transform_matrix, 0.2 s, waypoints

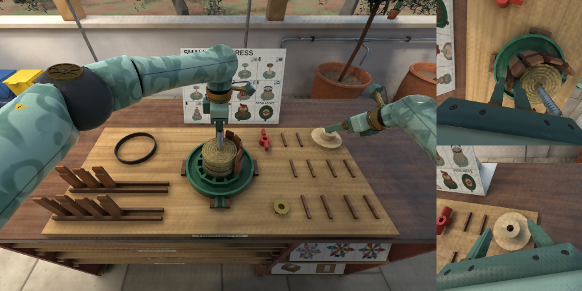R 624 -422 115, 60 25 -77, 38 -92 0, 75. L 566 -4 149, 0 0 -100, -100 0 0, 20. Base. Head 0 48. Camera 138 0 552, 67 0 -74, 0 -100 0
right matrix: 0.707 0.382 0.595 0.624 0.293 -0.924 0.245 -0.422 0.644 0.001 -0.765 0.115; gripper: 0.075
left matrix: -0.001 -1.000 -0.003 0.566 -1.000 0.001 -0.002 -0.004 0.002 0.003 -1.000 0.149; gripper: 0.020
base: 0.000 0.000 0.000
head: -0.001 0.837

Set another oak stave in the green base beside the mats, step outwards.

left matrix: 0.000 -1.000 -0.003 0.566 -1.000 0.000 -0.001 -0.005 0.001 0.003 -1.000 0.148; gripper: 0.023
